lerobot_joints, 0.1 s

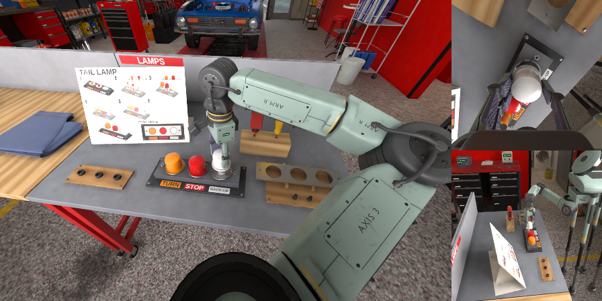R joints 53 105 -72 120 -68 97 -48, 605 75 112, 0 0 -100, -87 -49 0, 53. Torso joints 598. Base. Head 8 45. Camera 236 11 510, 70 9 -71, 13 -99 0
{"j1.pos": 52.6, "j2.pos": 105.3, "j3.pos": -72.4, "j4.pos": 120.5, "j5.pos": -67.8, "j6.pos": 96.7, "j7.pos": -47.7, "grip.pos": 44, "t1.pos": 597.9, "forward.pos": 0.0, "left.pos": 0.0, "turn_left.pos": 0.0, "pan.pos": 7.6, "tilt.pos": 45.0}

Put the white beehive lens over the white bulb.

{"j1.pos": 52.8, "j2.pos": 103.9, "j3.pos": -74.6, "j4.pos": 122.1, "j5.pos": -69.9, "j6.pos": 95.1, "j7.pos": -47.2, "grip.pos": 41, "t1.pos": 598.0, "forward.pos": 0.1, "left.pos": 0.0, "turn_left.pos": 0.0, "pan.pos": 7.6, "tilt.pos": 45.0}
